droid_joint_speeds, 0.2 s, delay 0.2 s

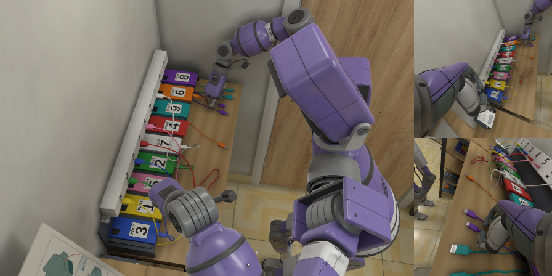R joints 96 77 -112 80 132 -49 -89, 393 -426 871, -4 -9 -99, 38 92 -10, 5, tips 18 33 106, 18 62 108, 7 44 74, -10 40 67. L joints 138 74 -86 116 112 -79 2, 391 234 1263, 0 0 -100, -71 70 0, 5, tips 17 -32 106, 18 -62 108, 6 -43 74, -10 -41 66. Torso joints 491. Base. Camera 256 595 2078, 10 -57 -82, -98 -17 0

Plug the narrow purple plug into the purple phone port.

[-0.04, -0.02, 0.00, -0.01, 0.03, 0.03, -0.03, 0.95, 0.000, 0.000, 0.000, 0.000, 0.000, 0.000, 0.000, 0.000, 0.000, 0.000, 0.000, 0.000, 0.00, 0.00, 0.00, -0.01, 0.00, 0.00, 0.00, 0.95, 0.000, 0.000, 0.000, 0.000, 0.000, 0.000, 0.000, 0.000, 0.000, 0.000, 0.000, 0.000, 0.000, -0.001, 0.002, 0.00]
